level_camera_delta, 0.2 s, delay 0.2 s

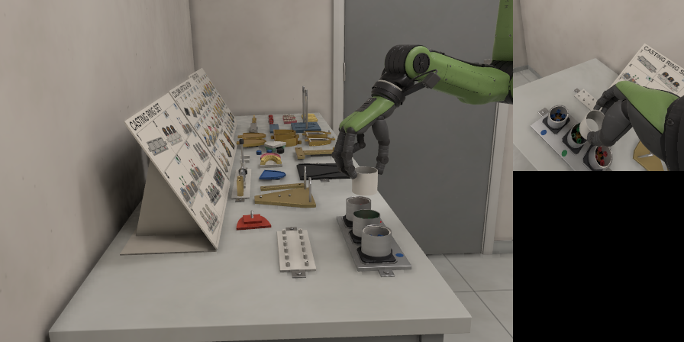R 195 258 850, 3 99 -12, -97 0 -24, 42, tips 15 17 124, 24 74 126, 6 74 125, -10 42 57. Base. Camera 406, -1 28 96, 100 4 0

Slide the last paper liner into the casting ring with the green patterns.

R499501501500500500485t500507499i500496500m500497499r500500500 B497500510
